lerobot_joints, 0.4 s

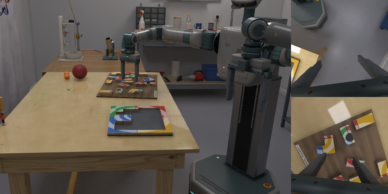R joints 93 84 -94 110 -90 89 4, 464 -546 91, 0 0 -100, 37 -93 0, 93. L joints 110 58 -94 91 101 -102 34, 602 425 259, 0 0 -100, 0 100 0, 128. Torso joints 598. Base. Camera 1484 1032 620, -56 -76 -33, -81 58 2
{"right_j1.pos": 93.3, "right_j2.pos": 84.5, "right_j3.pos": -93.9, "right_j4.pos": 110.1, "right_j5.pos": -89.8, "right_j6.pos": 89.2, "right_j7.pos": 4.2, "right_grip.pos": 73, "left_j1.pos": 110.4, "left_j2.pos": 57.8, "left_j3.pos": -94.4, "left_j4.pos": 91.4, "left_j5.pos": 101.3, "left_j6.pos": -102.4, "left_j7.pos": 34.4, "left_grip.pos": 100, "t1.pos": 598.2, "forward.pos": 0.0, "left.pos": 0.0, "turn_left.pos": 0.0}

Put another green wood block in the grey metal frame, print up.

{"right_j1.pos": 91.6, "right_j2.pos": 97.6, "right_j3.pos": -91.7, "right_j4.pos": 104.4, "right_j5.pos": -90.1, "right_j6.pos": 90.0, "right_j7.pos": -29.5, "right_grip.pos": 73, "left_j1.pos": 110.4, "left_j2.pos": 57.7, "left_j3.pos": -94.4, "left_j4.pos": 91.2, "left_j5.pos": 101.2, "left_j6.pos": -102.5, "left_j7.pos": 34.4, "left_grip.pos": 100, "t1.pos": 597.7, "forward.pos": 0.0, "left.pos": 0.0, "turn_left.pos": 0.0}
